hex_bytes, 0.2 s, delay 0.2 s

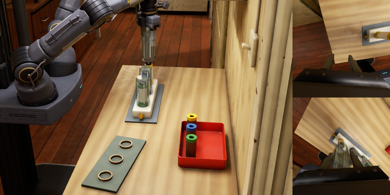R 2 595 1693, 0 100 0, 61 0 -79, 55. L 9 627 1918, 0 100 0, -39 0 -92, 46. Base. Camera 839, -1 46 89, 100 1 0

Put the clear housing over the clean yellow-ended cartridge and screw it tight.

7F68098008008008009768018057F4800800800957800800800
